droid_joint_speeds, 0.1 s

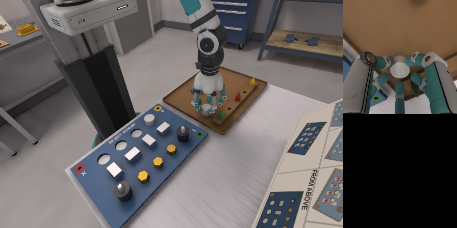R joints -11 58 91 0 31 9, 614 108 49, 0 0 -100, 100 3 0, 45, tips 0 -30 147, 29 -10 146, 18 25 147, -18 24 147, -29 -9 146. Torso joints 807. Camera 874 -326 513, -51 48 -71, 74 67 -8

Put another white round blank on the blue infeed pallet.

[0.01, 0.10, -0.04, 0.00, -0.07, -0.01, 0.72, 0.000, 0.000, 0.000, 0.000, 0.000, 0.000, 0.000, 0.000, 0.000, 0.000, 0.000, 0.000, 0.000, 0.000, 0.000, 0.000]
